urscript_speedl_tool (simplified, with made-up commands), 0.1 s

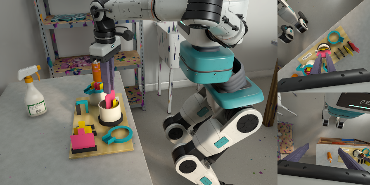R -36 191 1170, 0 100 0, 9 0 -100, 128. L -117 379 756, -3 100 1, -34 0 -94, 18. Base. Camera 1239, -2 47 88, 100 4 0

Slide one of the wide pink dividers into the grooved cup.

right: speedl(in_tool([0.000, 0.000, 0.000, 0.00, 0.00, 0.00]), a=5)
right: rq_move(0)
left: speedl(in_tool([0.003, 0.001, 0.123, 0.00, 0.00, 0.00]), a=5)
left: rq_move(227)
set_base([0.000, 0.000, 0.00])
